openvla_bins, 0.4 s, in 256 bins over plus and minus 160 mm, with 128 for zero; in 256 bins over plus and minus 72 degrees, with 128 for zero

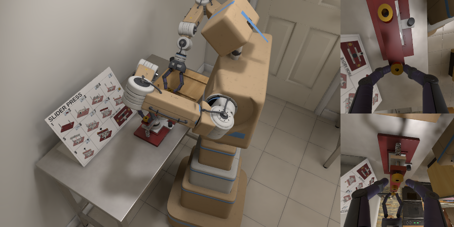R 3 -131 1478, -30 93 22, 89 35 -30, 38, tips 0 -28 146, 0 27 146. L -115 22 1358, -1 65 76, 77 50 -41, 23, tips 0 20 146, 0 -20 146. Base. Camera 1200, 0 -65 -76

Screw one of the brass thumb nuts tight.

130 122 124 147 81 106 91 128 128 128 128 128 128 128 128 128 128 128 128 17 128 128 128 128 128 128 128 128 128
